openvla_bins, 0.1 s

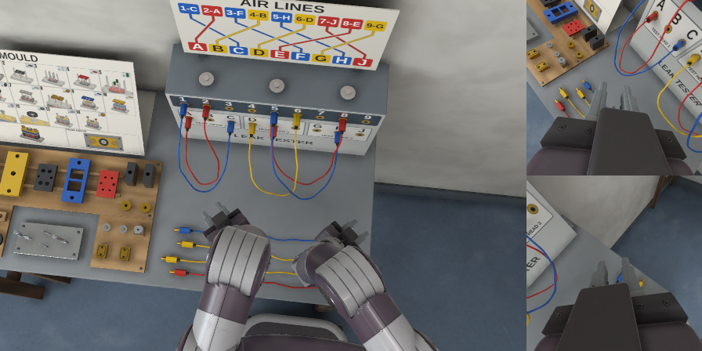R 222 132 1339, 55 -26 79, 65 73 -22, 27. L -115 89 1320, -40 -37 84, 81 -57 14, 27. Base. Camera 1487, 0 -28 -96

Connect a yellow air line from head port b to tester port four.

130 132 134 128 132 141 74 122 132 137 128 124 115 74 128 128 128
